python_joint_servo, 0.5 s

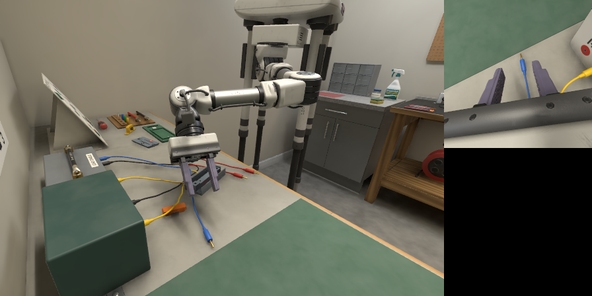R joints -41 85 94 87 140 94 -100, 902 104 100, 43 58 -69, 80 -60 0, 46. Torso joints 675. Base. Camera 1231 335 372, -80 -45 -40, -51 86 3
arm.servo_j([-0.719, 1.492, 1.641, 1.521, 2.439, 1.640, -1.743])
arm.gripper.move(0.046)
torso.move(0.675)
base.move(0.000, 0.000, 0.000)

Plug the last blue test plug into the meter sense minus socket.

arm.servo_j([-0.684, 1.407, 1.707, 1.368, 2.508, 1.514, -1.748])
arm.gripper.move(0.024)
